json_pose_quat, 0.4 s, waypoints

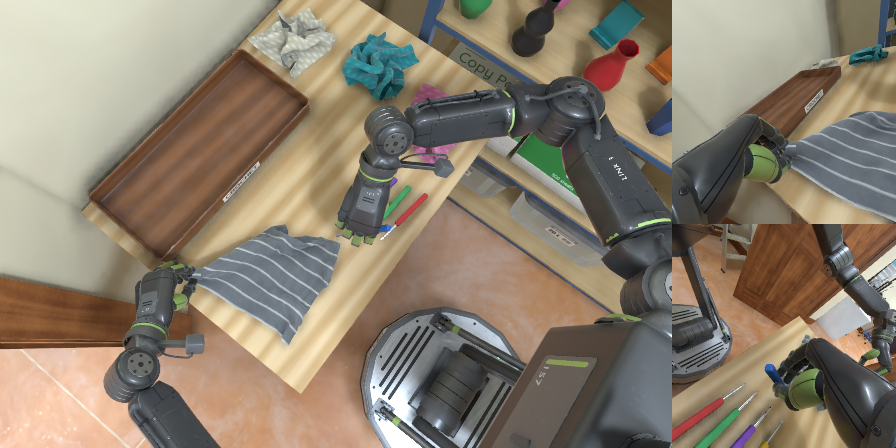R 447 -116 85, 0 1 -100, -31 95 1, 6, tips 17 38 123, 21 61 125, 4 57 124, -13 54 121, -28 56 110. L 659 162 60, 0 -40 -92, -77 59 -26, 0, tips 16 -44 122, 21 -57 125, 4 -54 124, -12 -52 122, -27 -54 109. Base. Camera 375 97 933, 14 -21 -97, -81 -59 1
{"right": {"position": [0.447, -0.116, 0.085], "rotation": [0.002, -0.159, 0.987, 0.005], "gripper": 0.006, "thumb": [0.017, 0.038, 0.123], "index": [0.021, 0.061, 0.125], "middle": [0.004, 0.057, 0.124], "ring": [-0.013, 0.054, 0.121], "little": [-0.028, 0.056, 0.110]}, "left": {"position": [0.659, 0.162, 0.060], "rotation": [0.088, 0.413, -0.887, 0.185], "gripper": 0.000, "thumb": [0.016, -0.044, 0.122], "index": [0.021, -0.057, 0.125], "middle": [0.004, -0.054, 0.124], "ring": [-0.012, -0.052, 0.122], "little": [-0.027, -0.054, 0.109]}, "base": [0.000, 0.000, 0.000]}

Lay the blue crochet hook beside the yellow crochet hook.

{"right": {"position": [0.469, -0.145, 0.084], "rotation": [0.001, 0.056, 0.998, 0.004], "gripper": 0.000, "thumb": [0.017, 0.043, 0.121], "index": [0.021, 0.055, 0.123], "ring": [-0.013, 0.055, 0.121]}, "left": {"position": [0.660, 0.161, 0.060], "thumb": [0.017, -0.051, 0.119], "index": [0.020, -0.051, 0.123], "middle": [0.004, -0.053, 0.123], "ring": [-0.012, -0.053, 0.122], "little": [-0.027, -0.053, 0.109]}}
